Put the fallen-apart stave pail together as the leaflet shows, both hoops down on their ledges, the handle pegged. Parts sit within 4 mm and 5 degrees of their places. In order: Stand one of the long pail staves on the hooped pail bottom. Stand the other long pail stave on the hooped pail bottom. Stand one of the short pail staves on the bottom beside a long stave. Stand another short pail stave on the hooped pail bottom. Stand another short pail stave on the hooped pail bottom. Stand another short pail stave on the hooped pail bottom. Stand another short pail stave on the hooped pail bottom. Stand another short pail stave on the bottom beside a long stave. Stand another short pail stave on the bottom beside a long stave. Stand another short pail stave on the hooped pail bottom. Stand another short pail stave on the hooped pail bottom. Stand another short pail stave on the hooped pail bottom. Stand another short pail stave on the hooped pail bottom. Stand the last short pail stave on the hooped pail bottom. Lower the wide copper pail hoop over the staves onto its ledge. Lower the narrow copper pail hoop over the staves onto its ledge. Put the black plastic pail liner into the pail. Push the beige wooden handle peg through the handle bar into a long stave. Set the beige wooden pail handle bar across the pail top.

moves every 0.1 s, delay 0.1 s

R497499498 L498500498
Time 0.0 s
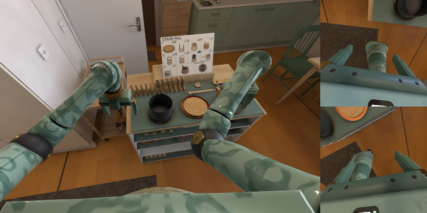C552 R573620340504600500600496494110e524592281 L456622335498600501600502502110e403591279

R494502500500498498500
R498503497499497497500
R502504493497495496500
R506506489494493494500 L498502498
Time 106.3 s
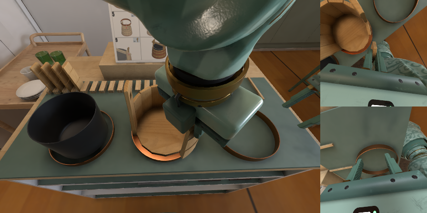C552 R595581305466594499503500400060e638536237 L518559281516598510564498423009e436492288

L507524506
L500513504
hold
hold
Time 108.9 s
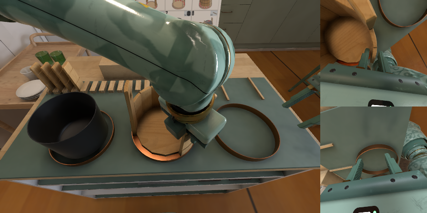C552 R595581305466594499503500400060e638536237 L517576288518598511564497423024e439503295

L500492500
L500486499
L500479499
L497475502
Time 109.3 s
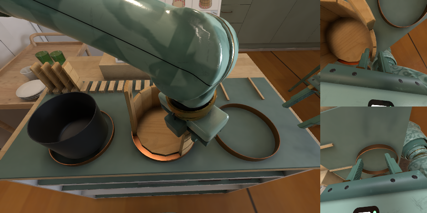C552 R595581305466594499503500400060e638536237 L517573288518598511564497423024e438501294

L493475507
L484481518
L472488532
L463494543
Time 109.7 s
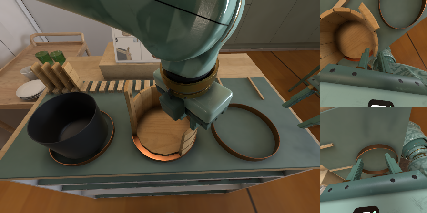C552 R595581305466594499503500400060e638536237 L515564290518598511564497423024e433498292

L459497548
L457499548500497501500
L456500547499491501500
L454500546499483501500
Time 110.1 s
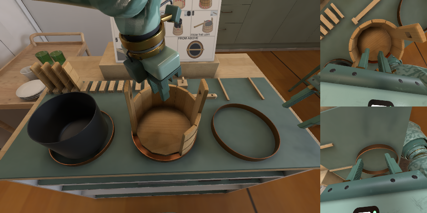C552 R595581305466594499503500400060e638536237 L498562311518598511565496424024e416504292

L451500544500476502500
L447499541500472502500
L445499538500471501500
L442500535501470501500
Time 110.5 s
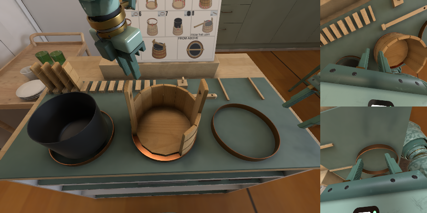C552 R595581305466594499503500400060e638536237 L478561329513598514585496447024e406507289

L441499532502470501500
L439499528502472500500
L438499523502475500500
L437500521501482500500
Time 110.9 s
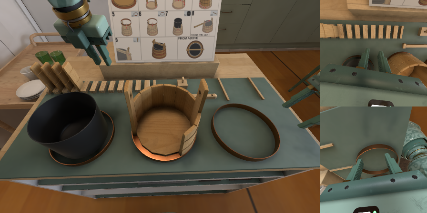C552 R595581305466594499503500400060e638536237 L453561343507598519599496486024e396508283

L437500519501491500500
L440503518
L446505516
L459509512
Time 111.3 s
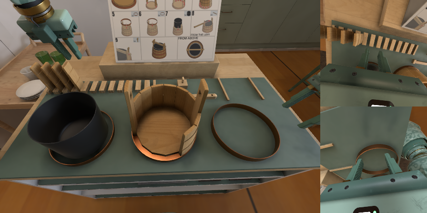C552 R595581305466594499503500400060e638536237 L427562351504598521600495503024e387513278

L477515507
L491513503
L497507501
hold
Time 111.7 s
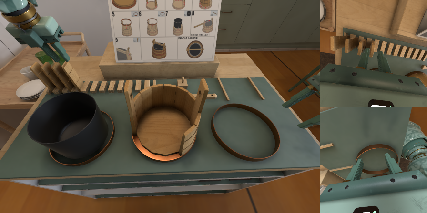C552 R595581305466594499503500400060e638536237 L415567355504598521600495503024e384518277

hold
L501499499
L501502499
L500508499
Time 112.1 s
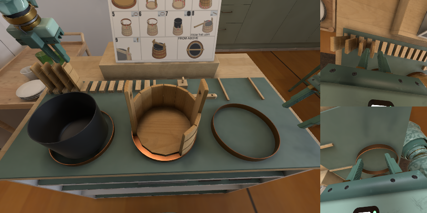C552 R595581305466594499503500400060e638536237 L415568355504598521600496503024e384518277

L500515499
L500519500
L500516500
L500509499
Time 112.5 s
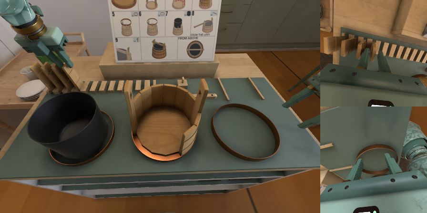C552 R595581305466594499503500400060e638536237 L415574355504598521600496503024e383520277

L500503499
hold
hold
L500500499500500501476
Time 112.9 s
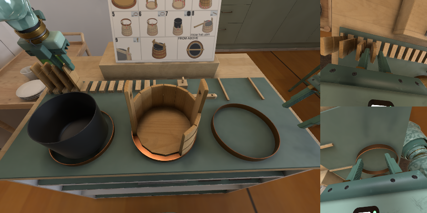C552 R595581305466594499503500400060e638536237 L415576355504598521600496503024e383522277

hold
hold
L500499500
hold
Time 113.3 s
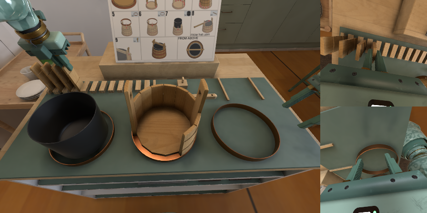C552 R595581305466594499503500400060e638536237 L415576355503598521600497503009e383521277

hold
hold
L500495499e501494499
L500491499
L500484499
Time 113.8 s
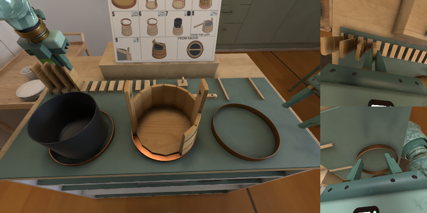C552 R595581305466594499503500400060e638536237 L415575355503598521600496503009e383521277

L501479499500501500500
L503471497500507500500
L508466491499513501500
L519461480498520501500
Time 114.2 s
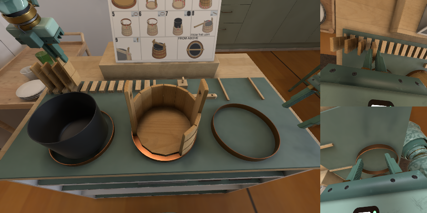C552 R595581305466594499503500400060e638536237 L416565354504598521600497496009e384517277

L530459470498525501500
L536458463498528501500
L538460459497529501500
L540465456497529500500
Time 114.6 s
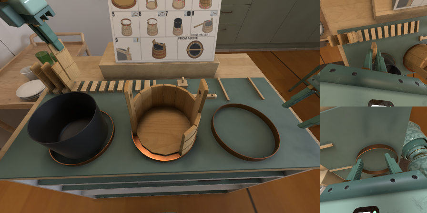C552 R595581305466594499503500400060e638536237 L428548341509598517592498461009e384510274

L542472454498529500500
L543484450499529499500
L542495447499529499500
L541500444499529498500e499495495
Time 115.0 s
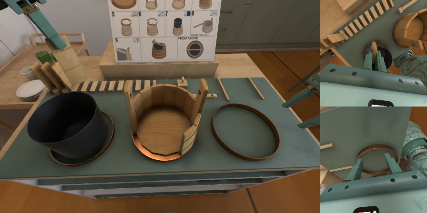C552 R595581305466594499503500400060e638536237 L446539322514598511568498427009e385504271

L540501443499529497500
L540501442500528497500
L540501444500525497500
L544504448500515498500
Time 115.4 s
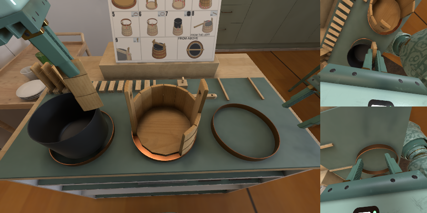C552 R595581305466594499503500400060e638536237 L462539298520598505533498406009e385502270

L549508455
L555514464499501499500
L559519474
L559526481
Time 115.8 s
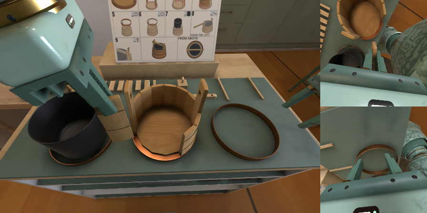C552 R595581305466594499503500400060e638536238 L483544281520598503525498403009e397496276

L557533485
L550539489
L542541494
L526536501
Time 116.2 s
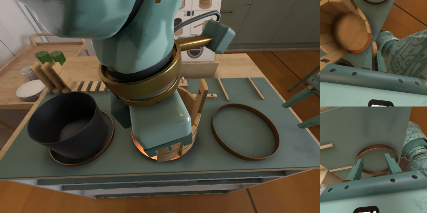C552 R595581305466594499503500400060e638536238 L505558276520598502525497403009e421493287

L511528505500500499500
L502516504
hold
hold
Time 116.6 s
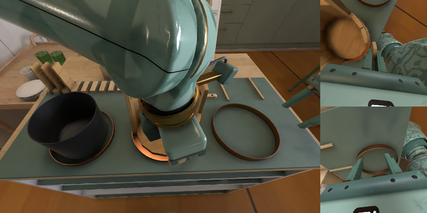C552 R595581305466594499503500400060e638536237 L510568278521598502524497403009e430499292

hold
L498502508
L496505515
L496505514
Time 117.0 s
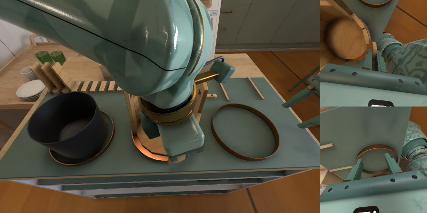C552 R595581305466594499503500400060e638536238 L510569280521598502525497403009e429500293

L497504508500500499500
L499503503
L499503501
L500505500
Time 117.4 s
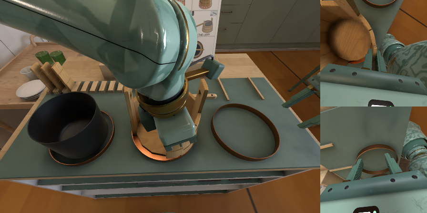C552 R595581305466594499503500400060e638536237 L509571283522598502524496403009e427503294

L500507499
L500509499
L500510499
L500508499
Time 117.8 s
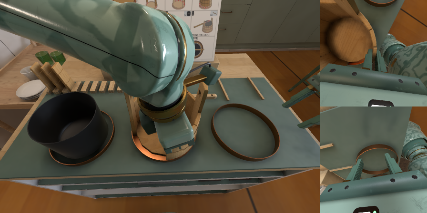C552 R595581305466594499503500400060e638536237 L509574283522598502525496403009e427504295

L499505500
hold
hold
hold
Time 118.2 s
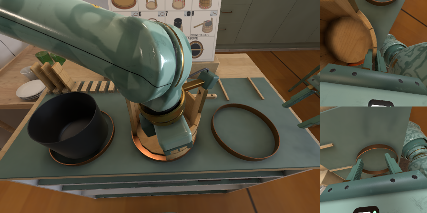C552 R595581305466594499503500400060e638536237 L509576283522597502524496403009e427506296

L500501500500500501515
hold
hold
hold
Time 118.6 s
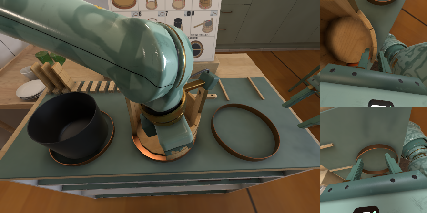C552 R595581305466594499503500400060e638536237 L509576283521598502524496403024e428506296

L500497499
L500492499
L500485499
L499479500
L498476503
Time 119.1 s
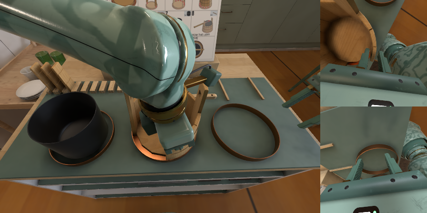C552 R595581305466594499503500400060e638536237 L509574283521598502525496403024e427504295

L496476508
L490481519
L482488535
L476494547500496500500
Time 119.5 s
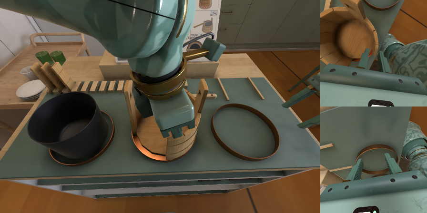C552 R595581305466594499503500400060e638536238 L507564287521598502524496403024e423501292

L472497553500490501500
L470498555500483502500
L469499555500479502500
L466500554501477502500
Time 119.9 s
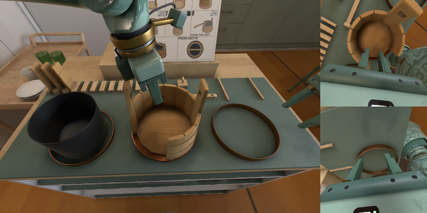C552 R595581305466594499503500400060e638536237 L496562309520598504537496407024e414505291

L461500551501476502500e487499494
L455500546501475502500
L451499541501475501500
L447500536502476501500
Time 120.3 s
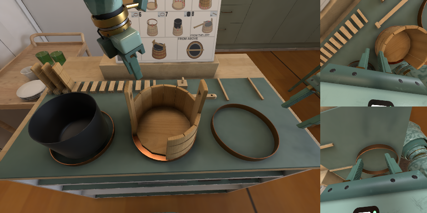C552 R595582305466594499503500400060e638536237 L482562328517598509562497422024e408506289

L444500531502476501500
L442499524502476501500
L439499519503476500500
L438499516503476499500
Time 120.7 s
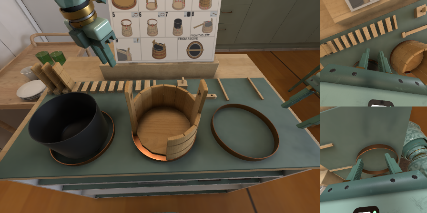C552 R595582305466594499503500400060e638537238 L457562344511598516588498452024e398508285

L437500513503476499500
L438500511503477499500e478503481
L438500511503477499500
L441502510502481499500
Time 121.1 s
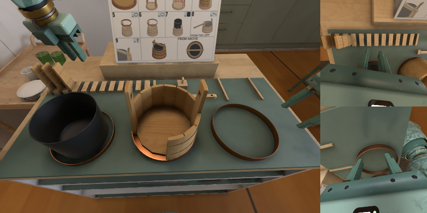C552 R595582305466594499503500400060e638536238 L431562350506597523599497485024e387510277

L446505509501489499500
L459510506501496500500
L477514504
L491513501
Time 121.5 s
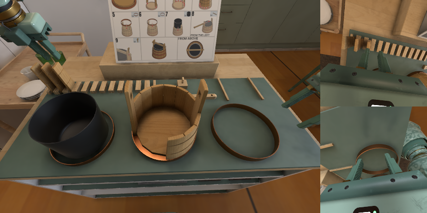C552 R595582305466594499503500400060e638536238 L408564354504597526600495503024e381514272

hold
hold
hold
hold
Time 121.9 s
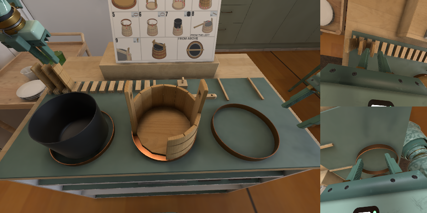C552 R595582305466594499503500400060e638536238 L406568354503596526600496503024e380516271

L500506500
L500512499
L500518499
L500518499
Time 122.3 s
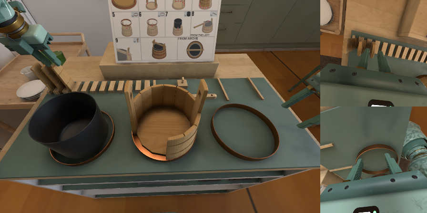C552 R595582305466594499503500400060e638536238 L406570354503596526600496503024e379517272

L500513499
L500507500
hold
hold
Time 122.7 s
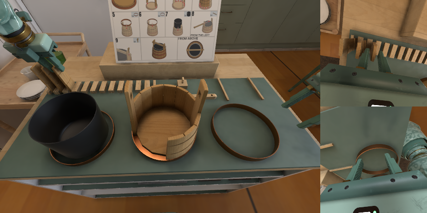C552 R595582305466594499503500400060e638536238 L406576354503596526600496503024e379520272

L500499499500500500476
hold
hold
hold
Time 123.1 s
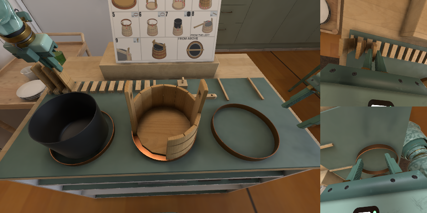C552 R595582305466594499503500400060e638536238 L406576354503596526600496503009e379520272

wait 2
L500495500
L500491500
L500484499e502491498
L501479498e502489497
L504472497e503487497
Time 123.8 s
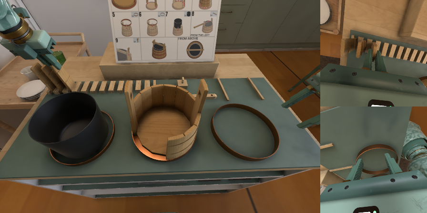C552 R595582305466594499503500400060e638536238 L406573354503596526600496503009e379518272

L509468495500501500500e504486498
L522463489499505501500e506482497
L535462482498511501500e509478498
L543463476497518502500
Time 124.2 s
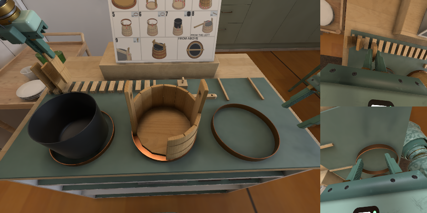C552 R595581305466594499503500400060e638536237 L411560352503596526600497500009e381512270

L546465472496524502500
L547470467496527502500
L546474463496528502500
L544480456497528501500
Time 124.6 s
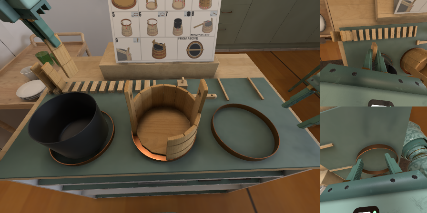C552 R595582305466594499503500400060e638536238 L429545340507598521595499469009e385503270

L543486451497528501500
L541493449497528500500
L541497449497528499500
L541501450497528499500
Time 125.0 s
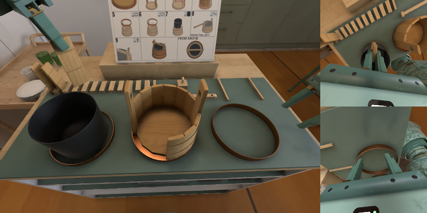C552 R595582305466594499503500400060e638536238 L447539321512598513576500435009e386499268

L542504450498528499500
L543506449498528498500
L543508450498528497500e513495510
L544510452499528496500
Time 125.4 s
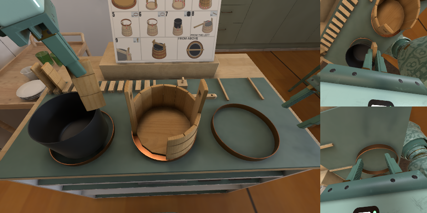C552 R595582305466594499503500400060e638536238 L462540303516599507549498413009e389497269

L544513454499528496500
L544523461499528495500
L543534470500527495500
L539542480500522495500
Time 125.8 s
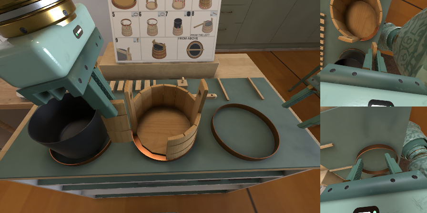C552 R595581305466594499503500400060e638536238 L482547282521598497505496400009e398497278

L533544488500516495500
L522538497500509497500
L511528503
L504515504
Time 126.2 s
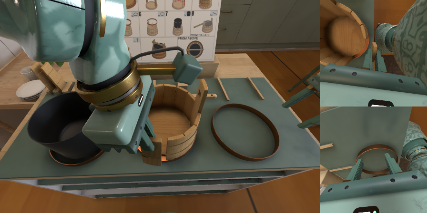C552 R595582305466594499503500400060e638536237 L495563276524597491482496402009e411506291

L501505501
hold
hold
L502502507500500499500
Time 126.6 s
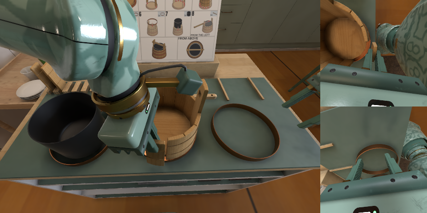C552 R595581305466594499503500400060e638536237 L497568278524597492480496402009e412509293

L503504514500501499500
L503505513
L502504509
L501503504
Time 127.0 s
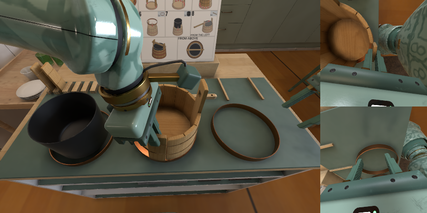C552 R595582305466594499503500400060e638536237 L498570282525596491480496402009e412511294

L500503501
L500505499
L500507499
L500509499
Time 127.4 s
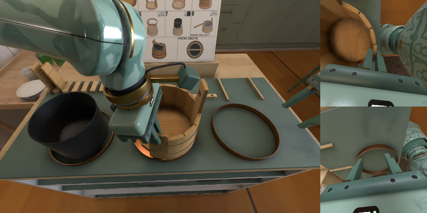C552 R595581305466594499503500400060e638536237 L498571283525596491479497402009e412513294

L500510499
L500508499
L499505500
L499502500
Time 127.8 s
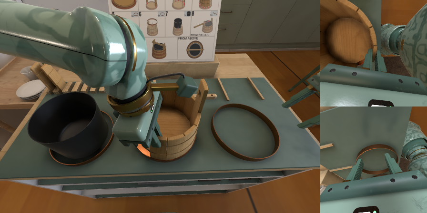C552 R595582305466594499503500400060e638536237 L498575283525596491480496402009e412515295

hold
hold
L500501499500500500515
hold
